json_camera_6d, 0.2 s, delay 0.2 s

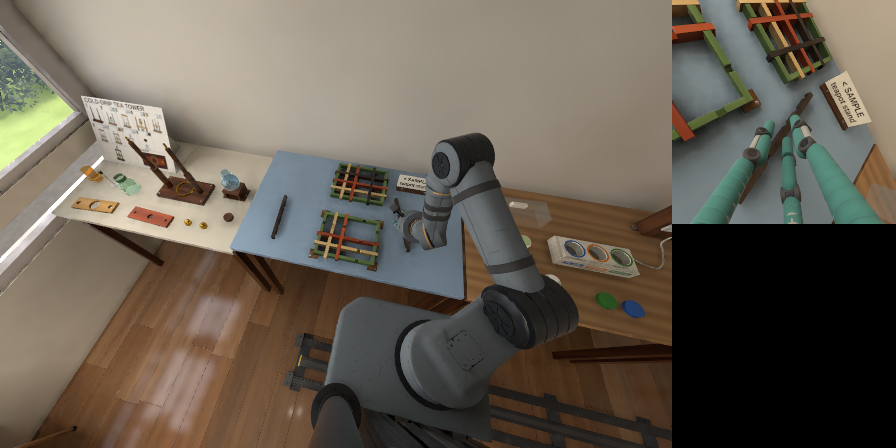R 249 -19 949, -2 -16 99, -3 -99 -16, 29. Base. Camera 877, 0 -51 -86
{"arm": {"position": [0.249, -0.019, 0.949], "rotation": [-0.999, 0.034, -0.019, -0.031, -0.987, -0.156], "gripper": 0.029}, "base": [0.000, 0.000, 0.000]}

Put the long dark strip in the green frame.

{"arm": {"position": [0.289, -0.019, 0.957], "rotation": [-0.997, 0.063, -0.033, -0.057, -0.986, -0.157], "gripper": 0.029}, "base": [0.000, 0.000, 0.000]}
